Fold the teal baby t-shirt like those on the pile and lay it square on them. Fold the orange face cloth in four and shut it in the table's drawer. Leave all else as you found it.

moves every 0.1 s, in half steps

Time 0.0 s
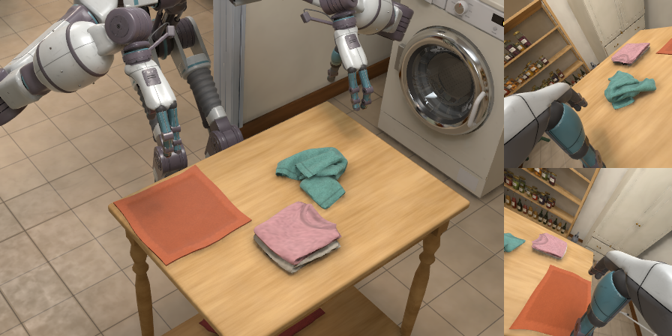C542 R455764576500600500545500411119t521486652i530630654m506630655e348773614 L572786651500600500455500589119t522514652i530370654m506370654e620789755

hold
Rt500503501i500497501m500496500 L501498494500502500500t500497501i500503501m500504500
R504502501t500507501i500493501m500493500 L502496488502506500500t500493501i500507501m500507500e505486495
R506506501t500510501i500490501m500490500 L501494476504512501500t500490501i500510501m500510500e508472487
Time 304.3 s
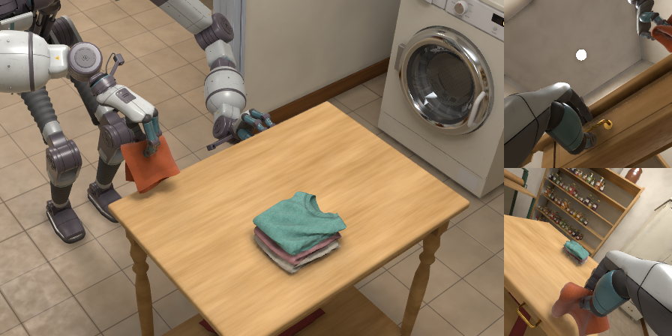C542 R446783584521596485578474443004t523541654i528566654m506565654e299726590 L521837658562500421500600500026t521465653i530419654m506418654e475840811

L507500491
L507502491
L507502491
L507500491
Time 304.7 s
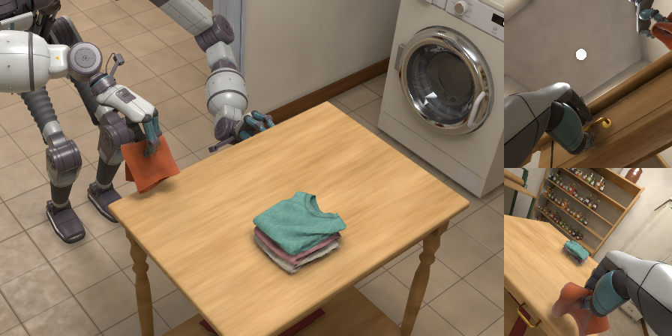C542 R446783584521596485578474443004t523541654i528566654m506565654e299726590 L523838656562500421500600500026t521465653i530419654m506418654e476840809

L505498493
L503498494
hold
L502500498500500500500
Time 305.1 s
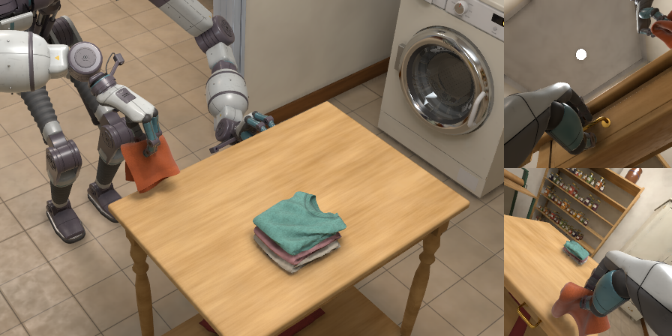C542 R446783584521596485578474443004t523541654i528566654m506565654e299727590 L523837655562500421500600500026t521465653i530419654m506420654e476840808

hold
hold
L500500498t500496500i500502500m500502500
Lt500495500i500503500m500504500
Lt500495500i500503500
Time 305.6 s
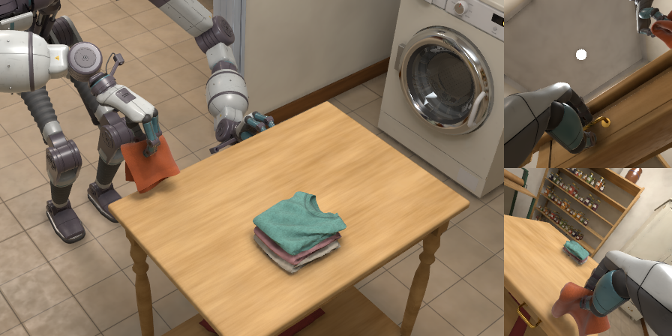C542 R446783584521596485578474443004t523541654i528566654m506565654e299726590 L523837655562500421500600500022t521463653i530420654m506421654e476840808

Lt500496500i500503500m500504500
Lt500496500i500503500m500504500
Lt500496500i500503500m500504500
Lt500496500i500504500m500504500
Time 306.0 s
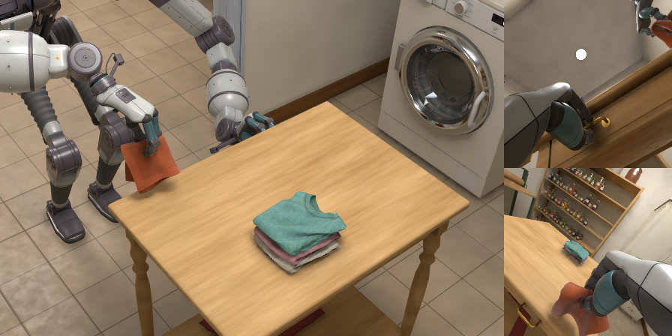C542 R446783584521596485578474443004t523541654i528566654m506565654e299727590 L523838655562500421500600500012t522458653i530424654m506426654e476840808

Lt500496500m500504500
Lt500496500i500504500m500504500
Lt500496500i500504500m500504500
Lt500496500i500504500m500504500
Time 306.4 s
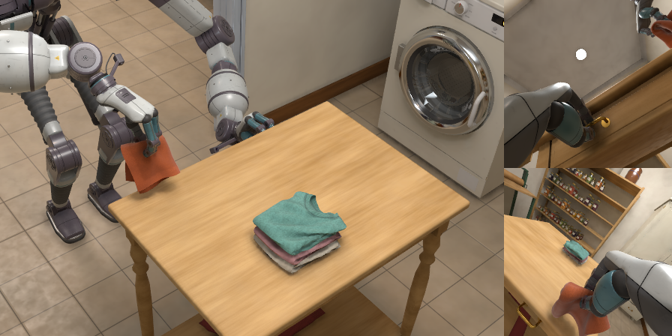C542 R446783584521596485578474443004t523541654i528566654m506565654e299727590 L523838655562500421500600500004t522454653i530428654m506430654e476840808

Lt500501500i500504500m500499500
Li500504501
Lt500498499i500499500m500501499
Lt501484495i500508496m500507498
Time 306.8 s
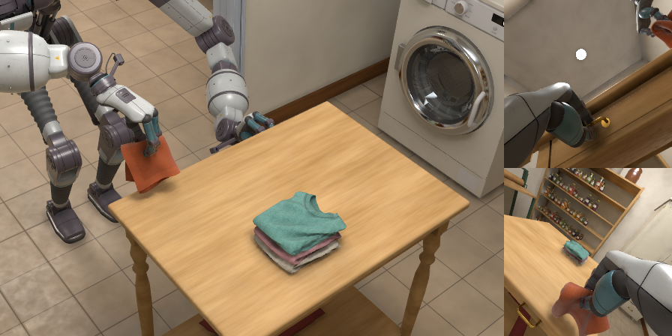C542 R446783584521596485578474443004t523541654i528566654m506565654e299727590 L523838655562500421500600500003t522454653i530431655m506430654e476840808

L500500500t503470489i499516492m500511496
Lt505463483i499523489m501514494
hold
hold
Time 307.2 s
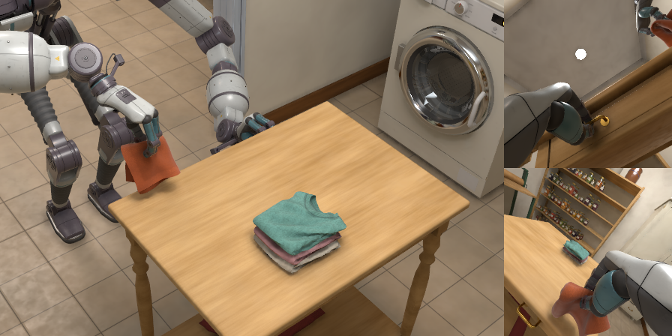C542 R446783584521597485578474442004t523541654i528566654m506565654e299727590 L524838654562500421500600500000t522447652i528434653m506436653e476841808

Lt504468484i501521490
Lt504470485m500507496
L495494505
hold
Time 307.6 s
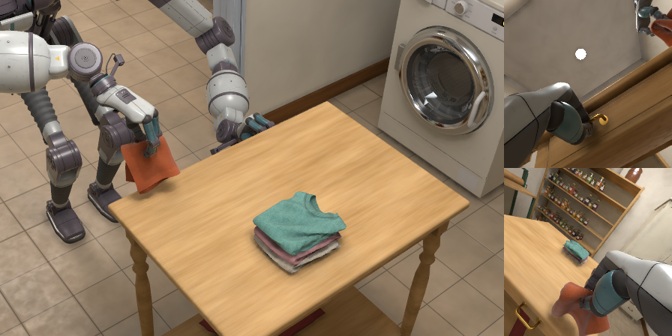C542 R446783584521597485578474443004t523541654i528566654m506565654e299726590 L524838654562500421500600500000t522445651i526436652m506439652e476841807

hold
L495494505
Lt503471486i503518492
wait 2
Lt502471486i494515493m501506497
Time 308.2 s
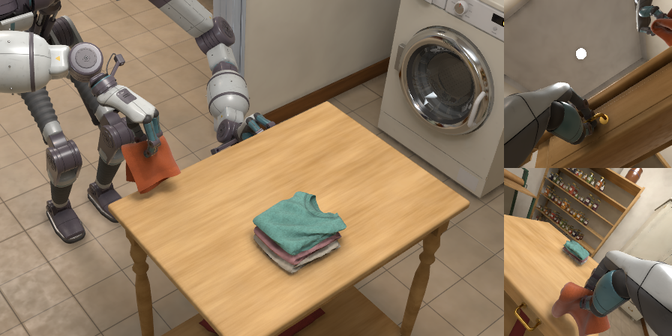C542 R446783584521597485578474443004t523541654i528566654m506565654e299726590 L524838654562500421500600500000t523444651i536438652m506440651e476841807

hold
hold
Lt506470485i499520491
hold
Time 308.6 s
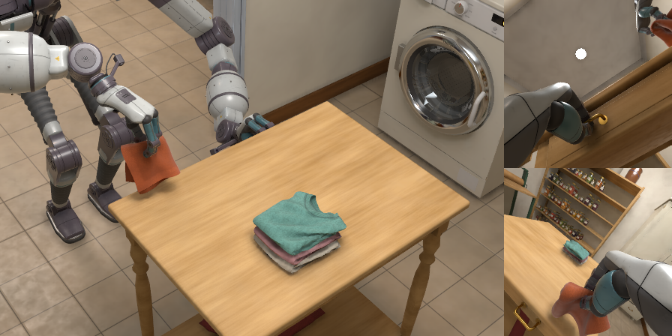C542 R446783584521597485578474443004t523541654i528566654m506565654e299727590 L524838654562500421500600500000t520444651i529435653m507440652e476841807

Li500520490
L493492507t505469484
L491492509
L490492513m500506496
